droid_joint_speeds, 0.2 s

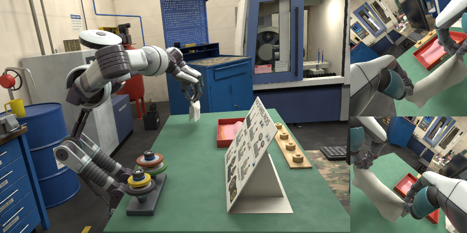R joints -29 126 68 131 69 -69 76, 631 -143 192, 0 0 -100, 100 9 0, 0, tips 23 52 151, 30 72 154, 6 72 154. L joints 126 45 -83 126 64 -82 69, 653 49 194, 0 0 -100, -97 23 0, 0, tips 21 -50 154, 30 -62 155, 6 -66 155. Torso joints 386. Base. Camera 668 -1687 546, -9 96 -28, 99 6 -11

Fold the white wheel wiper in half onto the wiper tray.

[0.06, -0.21, -0.07, -0.01, 0.03, 0.06, -0.22, 1.00, 0.000, 0.000, 0.000, 0.000, 0.000, 0.000, 0.000, 0.000, 0.000, -0.01, -0.22, 0.02, -0.08, -0.03, -0.09, 0.11, 1.00, 0.000, 0.000, 0.000, 0.000, 0.000, 0.000, 0.000, 0.000, 0.000, 0.000, 0.000, 0.000, 0.00]
